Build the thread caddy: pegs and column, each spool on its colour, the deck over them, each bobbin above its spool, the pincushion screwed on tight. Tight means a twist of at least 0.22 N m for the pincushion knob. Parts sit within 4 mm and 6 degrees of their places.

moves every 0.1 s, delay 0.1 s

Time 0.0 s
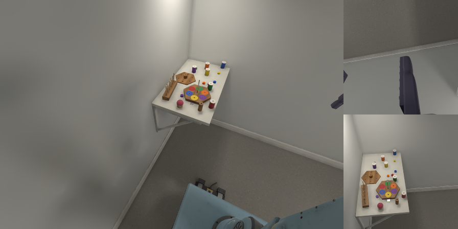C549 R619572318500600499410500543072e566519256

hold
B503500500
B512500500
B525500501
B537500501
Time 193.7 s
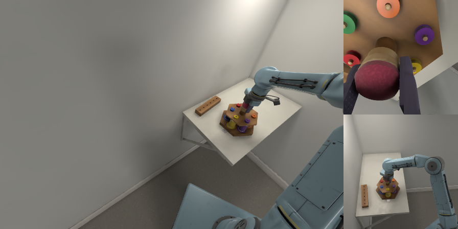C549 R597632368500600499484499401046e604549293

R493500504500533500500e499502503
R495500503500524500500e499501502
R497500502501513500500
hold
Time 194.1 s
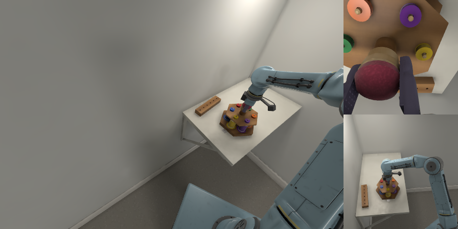C549 R595632369500600499436500424046e603549295

hold
R499500500501499500512
hold
hold
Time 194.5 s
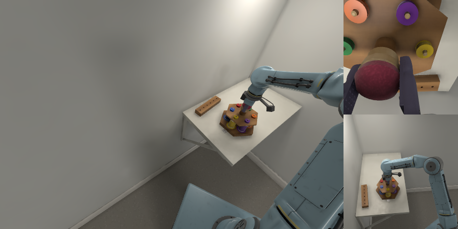C549 R594632369500600500434500425049e603549294

R501500501500500500500
R501500500500499500500
R501501498500492500500
R502500495500484500500
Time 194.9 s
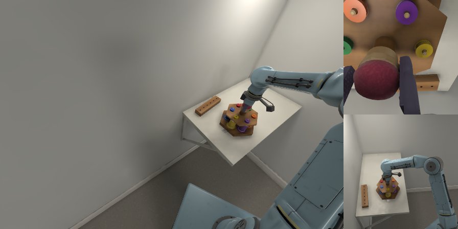C549 R594632369500600500435500424058e603549294

R504500494500474500500
R506500495500465500500e519510493
R510501497500456500500e526517493
R514501498500450499500e527520494
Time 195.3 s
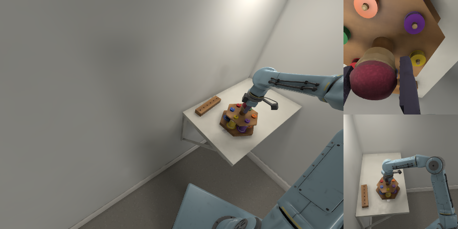C549 R596632367500600500476500403058e611553291

R514500501500447499500e526523497
R513500504500446500500e526527499
R512501506500446500500e523529502
R510501508500446500500e520530505
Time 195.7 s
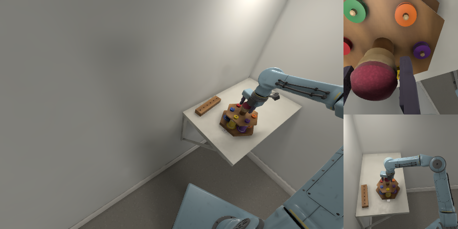C549 R602632368500600500553500415058e622564291

R508500510500445500500e516531508
R506500512500445500500e513532511
R503501513500446499500e509532513
R500501514500446499500e505530515
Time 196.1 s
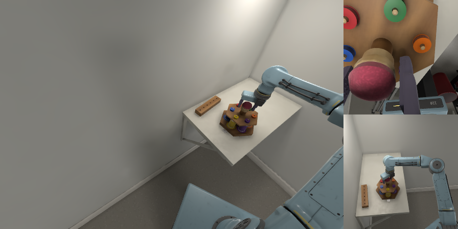C549 R605632372500600500596500471058e627575293

R497501513499446500500e502529516
R496500512500446500500e501528515
R493501511500445500500e499528515
R491501509500446499500e497526515
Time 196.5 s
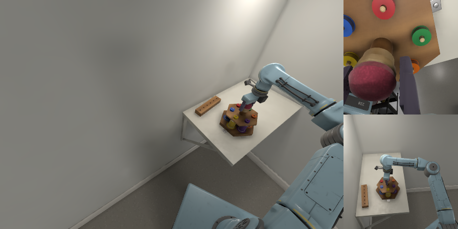C549 R604632377500600500586500551058e629588300

R488500508500446499500e495525515
R487500505500446500500e495524514
R486500502500446500500e496523511
R487501500500446500500e496522510
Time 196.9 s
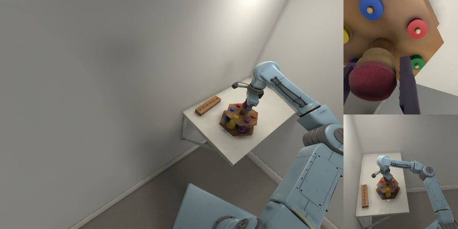C549 R599632381500600500512500599058e627601307

R487501497500445499500e496522509
R488500494500446499500e497521507
R489500492500447500500e499520503
R491501490500447500500e500516502
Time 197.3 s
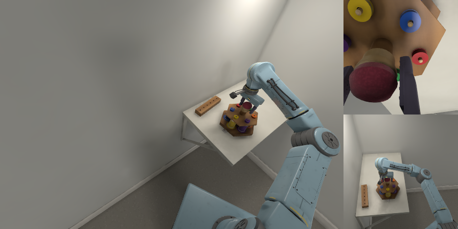C549 R594632379500600500443500582058e626609310

R494501490500452500500e502508499
R498499490500459500500e505497495
R501500492500468500500e507493492
R503500494500477500485e506493493
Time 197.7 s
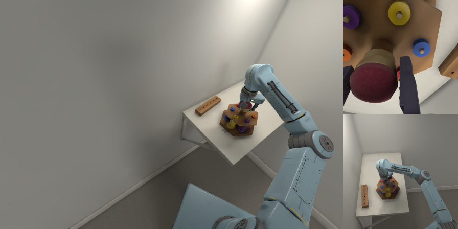C549 R592632375500600500403500523058e627612309

R502500497500488500500e503496496
R501500499500496500500
hold
R500500500500501500500
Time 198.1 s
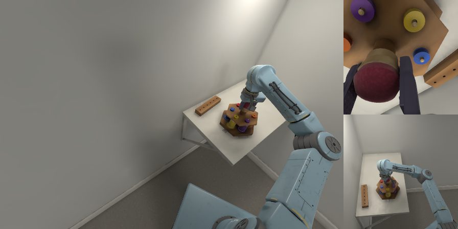C549 R592632374500600500400500501047e628610307

R500500502500508500495e500491499
R501500503500516500500
R502500505500527500500
R503500507500536500500e498485500
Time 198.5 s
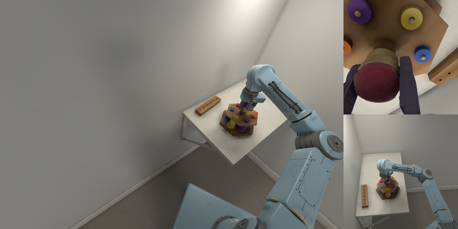C549 R593632375500600500402500518047e628606307

R505500508500544500500e498484499
R507500508500551500500e497479499
R509500507500554500500e497475497
R510500506500555500500e497474495
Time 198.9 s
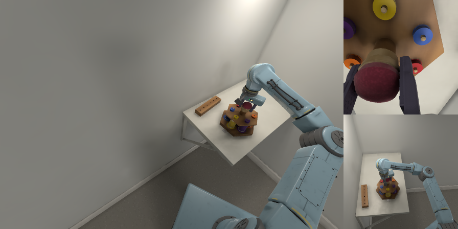C549 R594632378500600500436500577047e627598306

R511500504500554500500e497475494
R512499501500554500500e497475494
R512499499500555500500e497474492
R512499497500555500500e497474490
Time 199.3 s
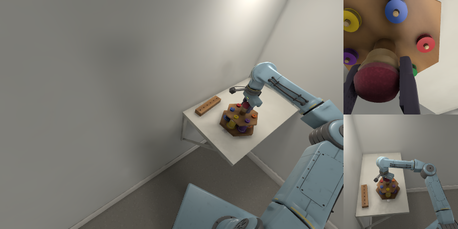C549 R598632380500600501502499600047e626589304

R511499494500555500500e496473490
R510499493500555500500e495473489
R508499491500554501500e494473489
R506499490500554501500e492472489
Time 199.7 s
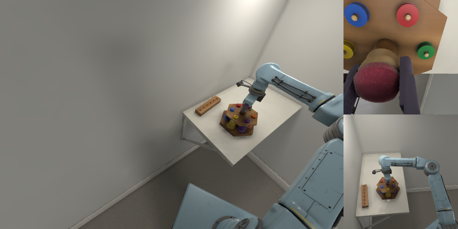C549 R603633377500600501582499558047e624575298

R503499489499554501500e490472490
R501499488499554501500e488472490
R499499488500555501500e485472491
R497499489500554501500e483473493
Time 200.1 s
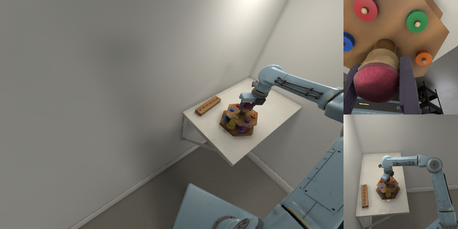C549 R604633373500600500599500490047e620566295

R494499490500555501500e480473495
R492499492500555501500e478475497
R491499494500555501500e476477499
R490499496500554501500e475480500
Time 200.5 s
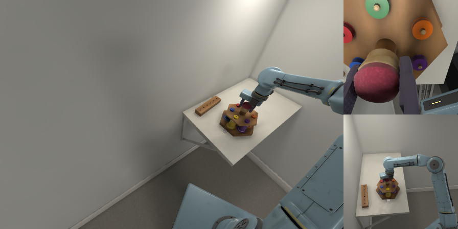C549 R602633369501600500561500420047e612555293

R489499498500552501500e482486501
R489498500500549501500e490493501
R491499502501545500500e496498501
R491499503501542500500e497500502
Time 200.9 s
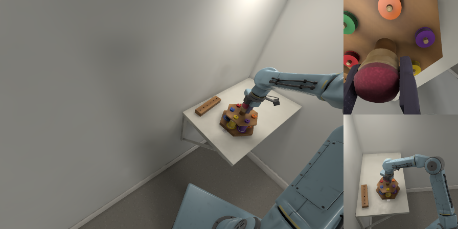C549 R597633368500600499479499402047e604549294

R493498504500535500500e498500503
R495498504500526500500e498500502
R497498503501515500500e499500501
R498498502501506500500
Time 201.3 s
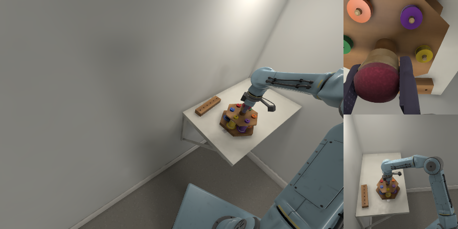C549 R595633369500600499436500423047e603549295

R499498501
hold
R500498501500499500511
hold
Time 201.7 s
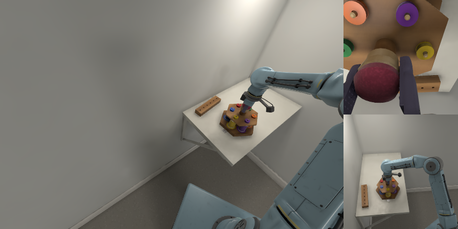C549 R595633369500600500434500425047e603549295

R500499501
hold
hold
R501500498500494500500
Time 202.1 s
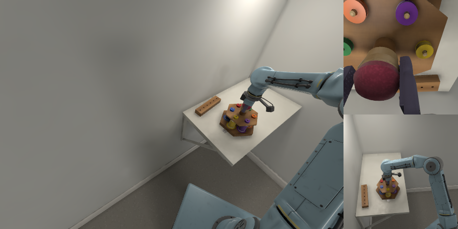C549 R594633369500600500434500425058e603549295

R501500496500486500500
R503500494500476500500
R506501494500467500500
R510501495500459500500e523514493
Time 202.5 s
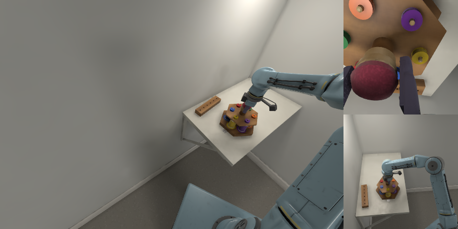C549 R595632367500600500456500410058e605550293

R512501497500451500500e528520493
R514500500500447500500e528524496
R513500503500446499500e526525498
R512501506500445499500e524528501
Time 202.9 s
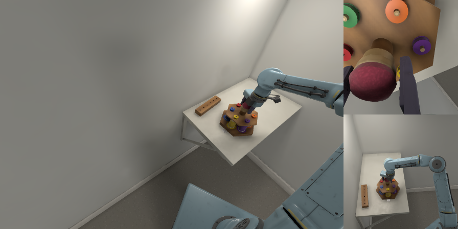C549 R600632367500600500529500404058e616557290

R511501508500446500500e521530504
R509500510500446500500e518531507
R507500511500445500500e514532510
R504501512500447500500e510531512
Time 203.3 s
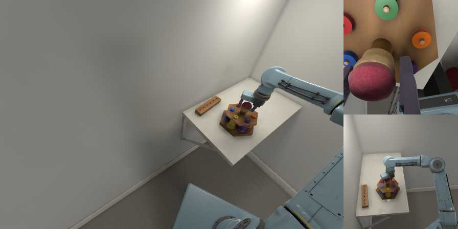C549 R605632370500600500590500456058e625570292

R501501514500446500500e507531514
R498500514500446500500e503529516
R496500513500445499500e501529516
R493501511500445499500e499528516
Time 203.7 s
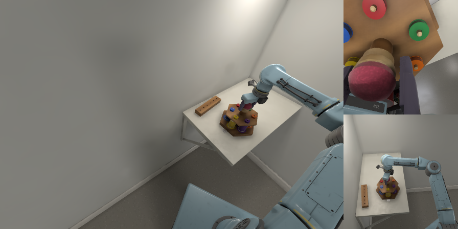C549 R605632377500600500589500545058e629587299

R491501510500445500500e497526516
R490501508500446500500e496525515
R488500506500446499500e495525515
R487500503500447499500e495523513
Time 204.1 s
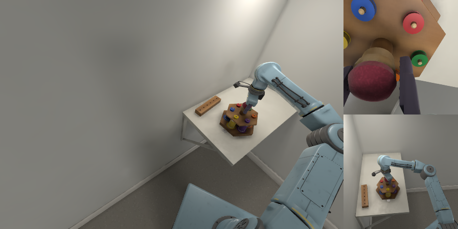C549 R601632380500600500537500593058e628595304

R486500500500446500500e496523511
R487501497500446500500e497523509
R487501495500446500500e497521507
R489501493500447500500e498518505
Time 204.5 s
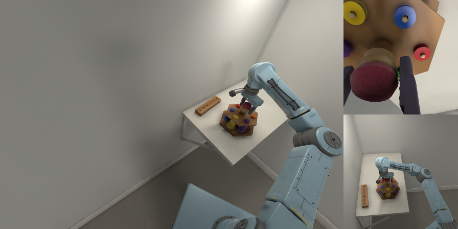C549 R595633380500600500457500590058e626606309

R490500491500447500500e499517503
R493500490500450499500e501511500
R497500490500457499500e504501496
R500500491500466500500e507494492
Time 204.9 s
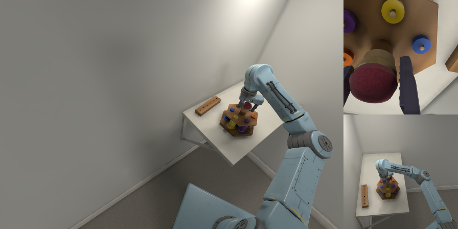C549 R592633376500600500404500528058e627613309

R502500493500474500485e506492493
R503500496500484500500e504494495
Re502496497
R501500500500499500500
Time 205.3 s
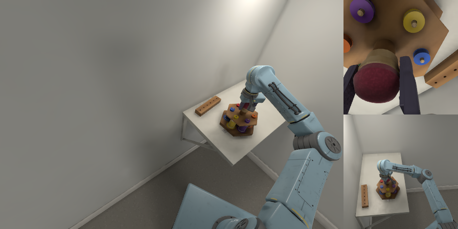C549 R592632374500600500400500501048e629610307

hold
R500500501500505500500
R501500503500514500495
R501500505500524500500
